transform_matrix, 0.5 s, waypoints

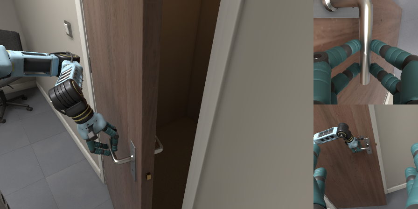R 384 -60 1296, 18 98 -9, 96 -19 -22, 112, tips 19 -66 131, 19 66 131, -19 66 131, -19 -66 131. L 374 486 1023, 25 37 -89, -22 -88 -43, 8, tips 18 12 130, 19 -13 131, -19 -14 131, -19 12 130. Camera 850 273 1514, -64 55 -54, 63 78 4
right matrix: 0.229 0.957 0.179 0.384 0.047 -0.195 0.980 -0.060 0.972 -0.216 -0.089 1.296; gripper: 0.112; thumb: 0.019 -0.066 0.131; index: 0.019 0.066 0.131; middle: -0.019 0.066 0.131; ring: -0.019 -0.066 0.131
left matrix: 0.943 -0.218 0.251 0.374 -0.302 -0.877 0.374 0.486 0.139 -0.428 -0.893 1.023; gripper: 0.008; thumb: 0.018 0.012 0.130; index: 0.019 -0.013 0.131; middle: -0.019 -0.014 0.131; ring: -0.019 0.012 0.130

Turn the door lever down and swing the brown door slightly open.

right matrix: 0.228 0.957 0.179 0.384 0.046 -0.194 0.980 -0.060 0.973 -0.215 -0.088 1.296
left matrix: 0.925 -0.294 0.240 0.361 -0.366 -0.856 0.364 0.445 0.099 -0.425 -0.900 1.027; gripper: 0.000; thumb: 0.019 -0.014 0.114; index: 0.019 0.027 0.101; middle: -0.019 0.026 0.102; ring: -0.019 -0.027 0.102
